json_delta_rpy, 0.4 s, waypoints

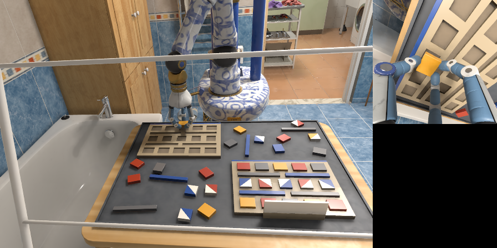R 351 -166 51, 0 1 -100, 100 3 0, 29, tips 0 -36 147, 13 9 146, -13 8 146. Base. Camera 1232 -4 593, -84 -14 -52, -12 99 -8

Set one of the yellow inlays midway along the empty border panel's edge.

{"arm": {"position": {"x": 0.4, "y": -3.2, "z": -3.4}, "rotation": {"roll": -0.4, "pitch": -0.5, "yaw": -1.3}, "grip": 0.09, "thumb": {"thumb_x": 0.0, "thumb_y": 5.7, "thumb_z": -1.5}, "index": {"index_x": -1.2, "index_y": -3.7, "index_z": -1.1}, "middle": {"middle_x": 1.2, "middle_y": -3.7, "middle_z": -1.0}}, "base": {"forward": -0.1, "left": 0.2, "turn_left": 0.0}}
